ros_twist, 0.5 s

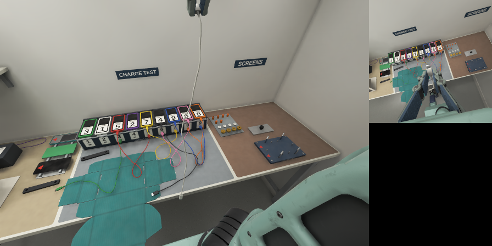R 376 -10 689, 46 -2 -89, 0 -100 3, 15. Base. Camera 2 115 699, 73 -19 -65, -25 -97 0

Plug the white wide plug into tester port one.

twist: {linear: {x: -0.001, y: 0.000, z: 0.000}, angular: {x: 0.00, y: 0.00, z: 0.00}}
gripper: {position: 0.000}
cmd_vel: {linear: {x: -0.042, y: 0.098}, angular: {z: 0.003}}
